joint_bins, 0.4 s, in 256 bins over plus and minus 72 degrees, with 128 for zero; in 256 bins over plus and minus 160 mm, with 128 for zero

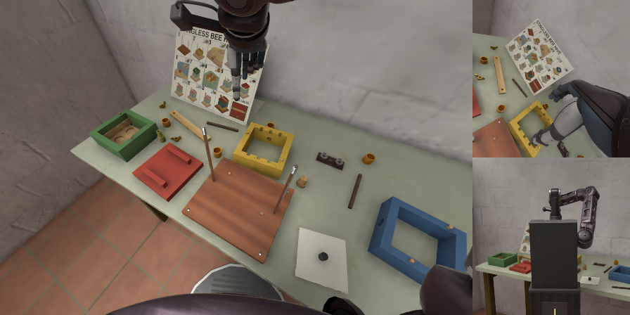R joints 142 14 -118 102 102 -65 84, 474 29 312, -4 0 -100, 100 -4 -4, 68, tips 13 -2 105, 20 77 106, 5 81 105, -8 33 56, -18 33 50. Torso joints 627. Base. Camera 124 5 520, 60 5 -80, 8 -100 0

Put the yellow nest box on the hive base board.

113 131 115 122 120 135 131 117 128 137 128 128 121 128 128 120 128 128 128 128 128 128 128 128 128 128 128
